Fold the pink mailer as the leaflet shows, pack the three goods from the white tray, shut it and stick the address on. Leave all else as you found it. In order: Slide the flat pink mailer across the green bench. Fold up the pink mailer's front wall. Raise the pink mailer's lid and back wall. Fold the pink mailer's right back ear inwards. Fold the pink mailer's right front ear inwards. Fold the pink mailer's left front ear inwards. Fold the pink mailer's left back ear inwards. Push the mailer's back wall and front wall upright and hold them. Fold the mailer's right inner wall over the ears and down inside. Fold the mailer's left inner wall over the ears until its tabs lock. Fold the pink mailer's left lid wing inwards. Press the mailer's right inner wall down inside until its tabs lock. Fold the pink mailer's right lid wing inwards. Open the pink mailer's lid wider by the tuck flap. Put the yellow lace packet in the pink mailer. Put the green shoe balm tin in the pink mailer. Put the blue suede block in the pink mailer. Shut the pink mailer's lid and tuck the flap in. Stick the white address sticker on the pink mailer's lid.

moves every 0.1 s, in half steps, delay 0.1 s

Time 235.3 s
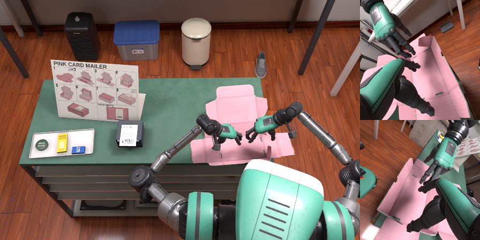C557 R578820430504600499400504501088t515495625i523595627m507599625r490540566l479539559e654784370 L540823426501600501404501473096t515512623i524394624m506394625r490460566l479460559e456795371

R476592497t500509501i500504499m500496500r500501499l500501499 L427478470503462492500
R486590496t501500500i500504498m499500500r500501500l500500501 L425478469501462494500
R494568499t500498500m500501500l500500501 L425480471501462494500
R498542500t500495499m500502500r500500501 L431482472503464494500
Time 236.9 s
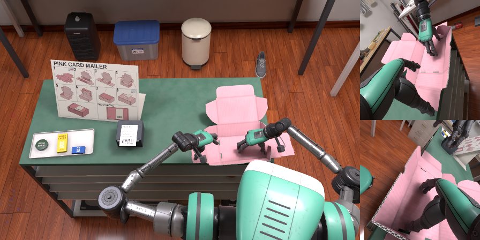C557 R573843430500600501400500501088t515495624i524600624m507596624r490540566l479539560e649795368 L518816417507600505423509437096t515512623i524394624m506394625r490460566l479460559e433777345

hold
Rm498506503
hold
Rm498507502
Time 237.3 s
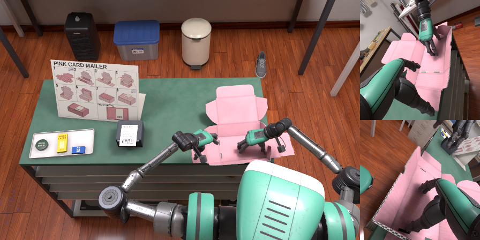C557 R573843430499600501400499501089t515495624i524599626m507597625r490540566l479539560e650795368 L518816417507600505423509437096t515512623i524394624m506394625r490460566l479460559e433778345

hold
Rm497507502 Lt502499501i500499500
Rm497508502 Lt527482502i501490496m500494499r500501503l500501501
Lt553452493i501480490m500480496r499495528l500501510
Lt557424473i502467477m499463486r495459553l494485537
Rm497509502 Lt526411455i502470476m498466484r491413540l484443541
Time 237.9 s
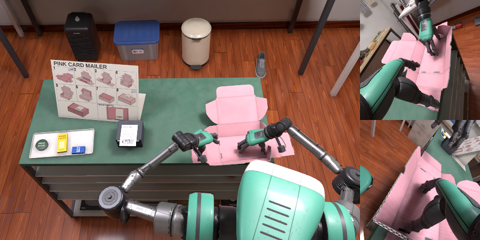C557 R573843430499600501400499501089t515495625i524599626m506597625r490540566l479539560e650795368 L518816417507600505423509437094t542496625i524386621m506387624r491461573l479462562e433778345

Lt492427458i502479480m498475482r491402504l479422518
Lt479457474i501492491m499487488r498437484l485436494
Rm497509501 Lt489486490i500500499m500495495r501478486l495468483
Rm497510501 Lt494500504i501503503m500514511r502502501
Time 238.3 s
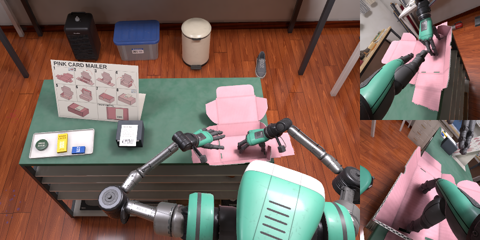C557 R573843430499600501400499501089t515495625i524599626m506597626r490540566l479539560e650795368 L518816417507600505423509437033t565402577i526359600m504349605r481364606l459390596e433778345

Lt492509512i502514511m500571522r503543517l502513508
Lt484515517i503518513m501606489r506590498l510557512
Lt476517514i502520512m501589451r507592460l518580483
Rm497510501 Lt478513507i501514507m501544441r505556438l515562458
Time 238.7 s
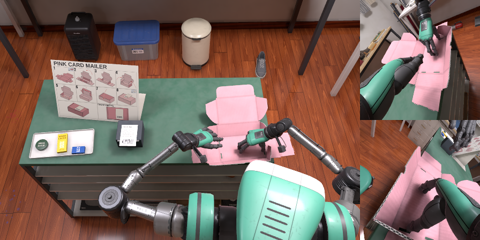C557 R573843430499600501400499501089t515495625i524599626m506598625r490540566l479539560e650795368 L518816417507600505423509437000t553407587i528375614m504417624r485407621l462401601e433778345

Lt488505500i500507502l511526458
Lt496503499i500504501m500501489r500500482l504502477
Rm497511501 Li501499498m500500496
L493514495498500498500l500499495
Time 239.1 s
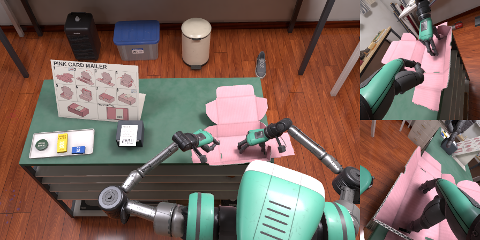C557 R573843430499600501400499501089t515495625i524599626m506598625r490540566l479539560e650795368 L518816417507600505423509437000t533419594i528393624m505460566r490463560l478463559e433778345

L477540473494500495500t500501500i501496497l500500498
Rm497511500 L461566451491502493500t500502501i500496498
L454576440489502491500
L454576440489500491500i500496497
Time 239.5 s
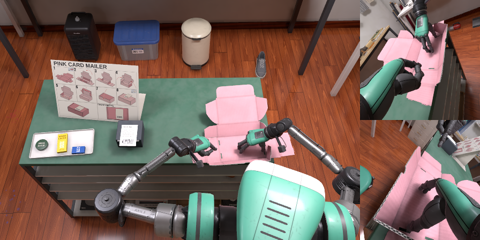C557 R573843430499600501400499501089t515495625i524599626m506598625r490540566l479539560e650795368 L515823412509600503423509437000t533421594i528394624m505460564r490463559l478463555e430771339

L456576441489500491500i501496497
Rt500501500m497511501 L472570448489500491500
Rm497511501 L508550467
L533526494494500497500
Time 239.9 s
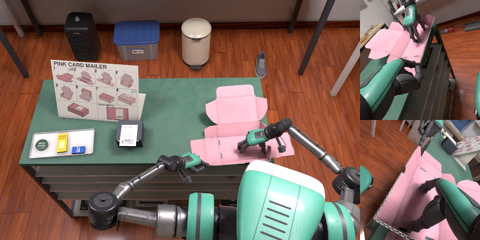C557 R573843430499600501400499501089t515495625i524599626m506599625r490540566l479539560e650795368 L507838399516599496423509437000t533422595i528394624m505460564r490463559l478463555e429758331

L529500527
L514482550498502500500
L509474559502504500500
L514478556504512500500i500496497
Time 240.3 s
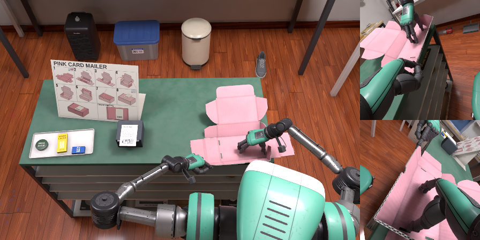C557 R573843430499600501400499501089t515495624i524599626m506599625r490540566l479539560e650795368 L512839402517598493423509437000t533422595i529394624m505460564r490463559l478463555e429766335

Rt501500500m497512501 L516482552506524501500i500495497
L519486546508534501500i500494496
L523486545510538499500i500493495
L527488541510538499500i501493494e529554548
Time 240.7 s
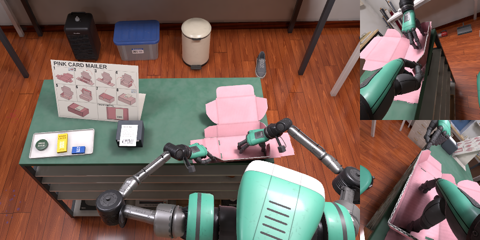C557 R573843430499600501400499501089t515495624i524599626m506598625r490540566l479539560e650795368 L515835411515599495414511449000t533422595i528395625m505460564r490463559l478463555e432778341

L534490538510536501500i501494494
L541496529508530501500i501494495
L551502516506516501500i501495496
Rt499500500 L554510502i500496498
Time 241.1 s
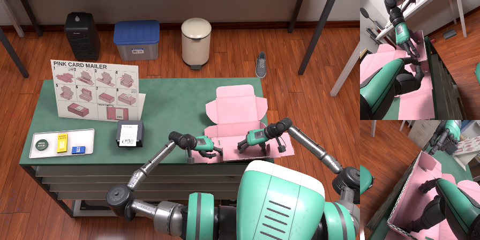C557 R573843430499600501400499501089t515495624i524599626m506598625r490540566l479539560e650795368 L522832418514599498405513473000t533422595i529391619m505460564r490463559l478463555e438789351

L550516488500500500500
L539522476
L523526470i501499500
L506516485i501500501
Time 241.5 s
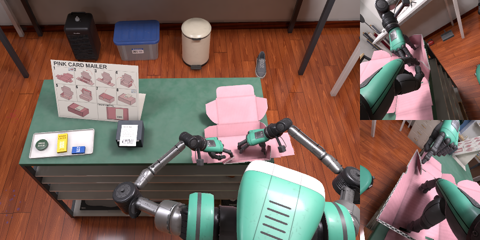C557 R574843430499600501400499501089t515495624i524599626m506599625r490540566l479539560e650795368 L532835416514599499404513476000t533422595i528388618m505460564r490463559l478463555e442793354

L477492522
Rt501500500m497512502 L452474549498498500500i501501502
L430478546498494500500i500503502
L424492532496484500500i500503503
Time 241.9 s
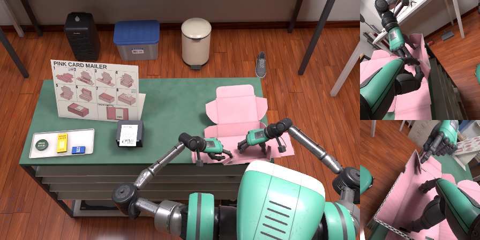C557 R574843430499600501400499501089t515495624i524599626m506599625r490540566l479539560e650795368 L529834417514599499404513475000t533422595i529387619m505460564r490463559l478463555e441792354

L431502520492474499500
Rm497512500 L442508517488466499500
L446510518488462499500
L445512524490462499500
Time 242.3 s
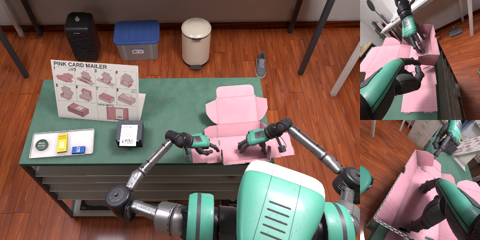C557 R573843430499600501400499501089t515495624i524599626m506598626r490540566l479539560e650795368 L516833421515599497409512459000t533422595i529390621m505460564r490463559l478463555e436787348

L446516534490466499500
Rm497512500 L449520555492474501500
L456526582496486502500
L462530600e538544557
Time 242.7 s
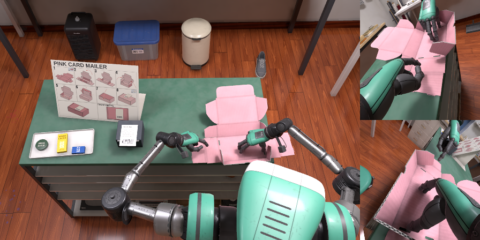C557 R574843430499600501400499501089t515495624i524599626m506599626r490540566l479539560e650795368 L505835428517598494422510439000t533422595i529390622m505460564r490463559l478463555e435784346

Rm497512500 L469532609
Rt499500500 L488526601
Rm497512500 L530518574
L556506537
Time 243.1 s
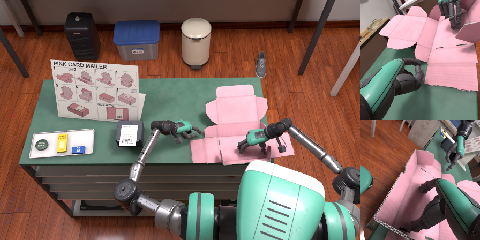C557 R573843430499600501400499501089t515495624i524599626m506598625r490540566l479539560e650795368 L500841447517598493423509437000t533422595i529390622m505460564r490463559l478463555e444793359

L549494494
Rm497513500 L528482465
L523476456
L533476461
